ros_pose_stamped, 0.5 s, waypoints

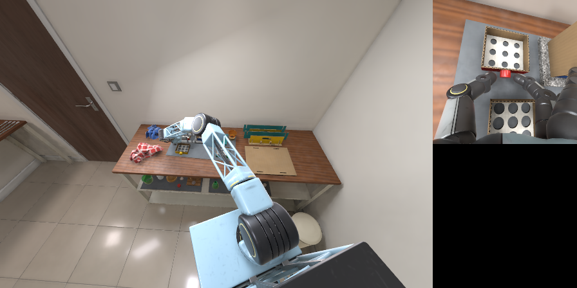R 990 178 823, 49 -41 -77, -42 -88 20, 35, tips 0 -30 176, 30 125 157, 0 28 178, -30 125 157. Camera 16 178 1780, 63 -22 -74, -32 -95 0
pose: {position: {x: 0.9896, y: 0.1782, z: 0.8231}, orientation: {x: 0.924, y: -0.176, z: 0.296, w: 0.165}}
gripper: {position: 0.0347}
thumb: {thumb_x: 0.0000, thumb_y: -0.0296, thumb_z: 0.1761}
index: {index_x: 0.0303, index_y: 0.1245, index_z: 0.1570}
middle: {middle_x: 0.0000, middle_y: 0.0284, middle_z: 0.1784}
ring: {ring_x: -0.0303, ring_y: 0.1247, ring_z: 0.1569}

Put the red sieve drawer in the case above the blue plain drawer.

pose: {position: {x: 0.9946, y: 0.1734, z: 0.8155}, orientation: {x: 0.924, y: -0.176, z: 0.298, w: 0.164}}
gripper: {position: 0.0150}
thumb: {thumb_x: 0.0000, thumb_y: -0.0214, thumb_z: 0.1761}
index: {index_x: 0.0303, index_y: 0.1242, index_z: 0.1568}
middle: {middle_x: 0.0000, middle_y: 0.0188, middle_z: 0.1779}
ring: {ring_x: -0.0303, ring_y: 0.1247, ring_z: 0.1566}
